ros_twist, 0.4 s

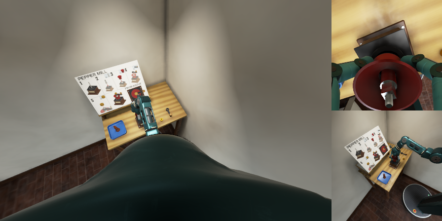R 517 153 108, 1 0 -100, -52 -85 0, 49, tips 0 -32 152, 29 17 152, -29 17 152. Base. Camera 97 -5 874, 50 -4 -87, -8 -100 0

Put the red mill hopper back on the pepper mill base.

twist: {linear: {x: 0.000, y: -0.001, z: -0.030}, angular: {x: 0.00, y: 0.00, z: 0.00}}
gripper: {position: 0.034}
thumb: {thumb_x: 0.000, thumb_y: 0.000, thumb_z: 0.000}
index: {index_x: 0.000, index_y: 0.000, index_z: 0.000}
middle: {middle_x: 0.000, middle_y: 0.000, middle_z: 0.000}
cmd_vel: {linear: {x: 0.000, y: 0.000}, angular: {z: 0.000}}
